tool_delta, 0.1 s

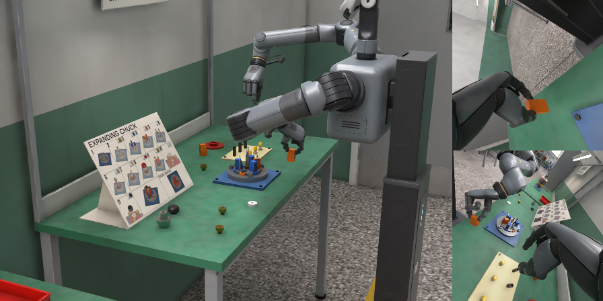R 119 561 2443, 0 100 0, -46 0 -89, 15, tips 17 24 123, 25 69 125, 6 44 75, -13 41 66. L 258 717 2250, -1 84 54, -99 -7 10, 10, tips 16 -27 124, 25 -63 125, 6 -45 63, -14 -43 56. Base. Camera 813, 0 31 95, 100 0 0

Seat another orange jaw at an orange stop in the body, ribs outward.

R500500500500500500499t501499500i500500500m500500500r500500500 L499519489490502482490t502489498i499511497m500500500r500500500 B500500500
